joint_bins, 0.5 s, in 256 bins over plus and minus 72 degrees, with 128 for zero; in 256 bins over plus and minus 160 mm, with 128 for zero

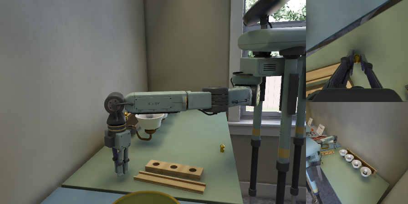R joints -56 97 94 53 82 91 136, 811 334 42, 1 0 -100, 73 -68 0, 18. Torso joints 611. Base. Camera 678 1121 454, 0 -98 -21, -100 1 -5

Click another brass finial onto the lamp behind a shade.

129 143 123 137 118 139 114 21 127 128 128 128
